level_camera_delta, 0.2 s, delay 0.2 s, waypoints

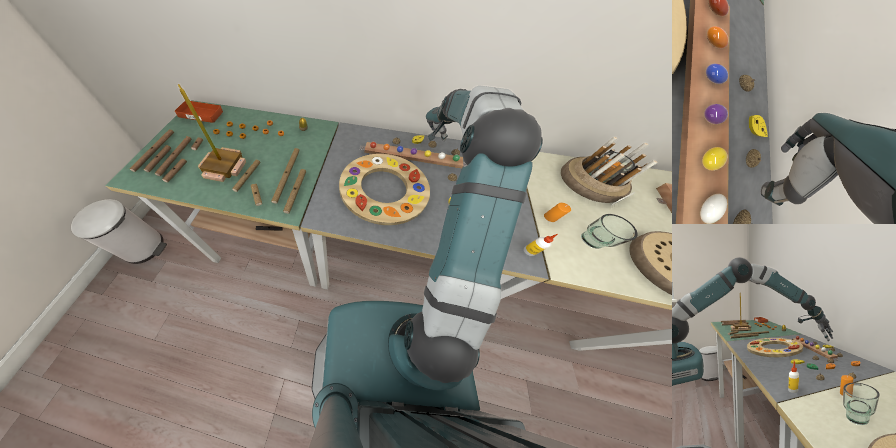R 381 553 746, 49 86 16, -35 2 94, 33, tips 15 14 124, 15 80 126, 6 44 74. Base. Camera 628, 0 85 53, 100 0 0

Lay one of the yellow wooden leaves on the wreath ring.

R467517532500503499501t500500500i500500500m500500500 B500500500
